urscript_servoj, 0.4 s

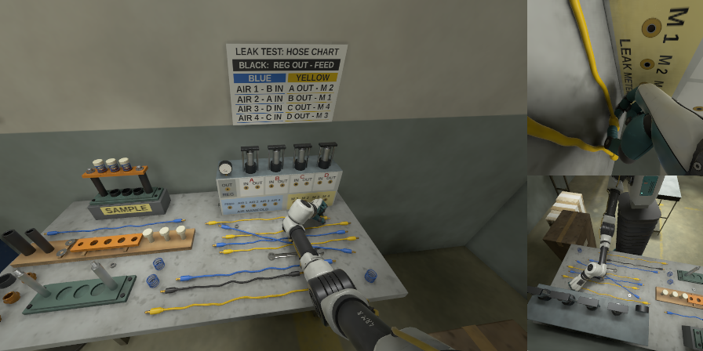R joints 35 15 46 -46 -58 20, 549 -527 847, -31 -68 -67, 91 -41 0, 4, tips 18 31 109, 19 57 110, 6 44 63, -10 41 57, -21 40 52. Torso joints 378. Base. Head -22 33. Camera 85 -37 1498, 76 -31 -56, -38 -93 1
servoj([0.6049, 0.2569, 0.8002, -0.7965, -1.0197, 0.3441])
rq_move(245)
set_thumb([0.018, 0.031, 0.109])
set_index([0.019, 0.057, 0.110])
set_middle([0.006, 0.044, 0.063])
set_ring([-0.010, 0.041, 0.057])
set_little([-0.021, 0.040, 0.052])
set_torso([0.378])
set_base([0.000, 0.000, 0.0000])
set_head([-0.3847, 0.5779])

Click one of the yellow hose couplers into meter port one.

servoj([0.4454, 0.3121, 1.2127, -0.5416, -1.0140, -0.0364])
rq_move(255)
set_thumb([0.018, 0.042, 0.100])
set_index([0.022, 0.037, 0.097])
set_middle([0.006, 0.046, 0.061])
set_ring([-0.010, 0.042, 0.055])
set_little([-0.022, 0.042, 0.049])
set_base([0.000, 0.000, 0.0004])
